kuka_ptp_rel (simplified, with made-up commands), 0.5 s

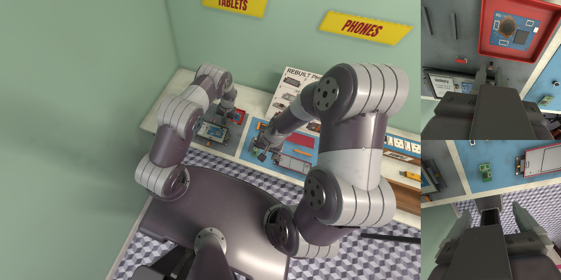R joints -19 22 24 121 0 13 20, 339 -91 165, 0 0 -100, 0 -100 0, 94. L joints -7 53 32 64 0 30 7, 514 133 44, 0 0 -100, -1 -100 0, 24. Torso joints 810. Camera 2 23 842, 41 16 -90, 36 -93 0

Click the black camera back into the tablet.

R: PTP_REL {A1 0.03, A2 0.05, A3 -0.01, A4 -0.06, A5 0.04, A6 0.04, A7 -0.06}
L: PTP_REL {A1 0.02, A2 2.53, A3 -0.25, A4 -1.73, A5 -0.01, A6 -0.53, A7 -0.01}
